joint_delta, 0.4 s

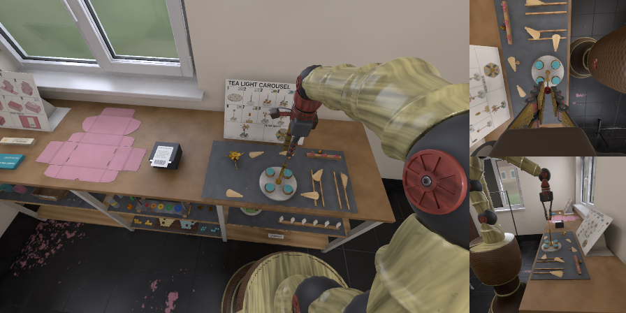R joints 0 -7 27 102 0 58 95, 493 5 272, 0 0 -100, -100 8 0, 14. Torso joints 185. Base. Camera 47 193 865, 57 1 -82, 2 -100 0

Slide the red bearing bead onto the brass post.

R500503507504500486500486 B500500500
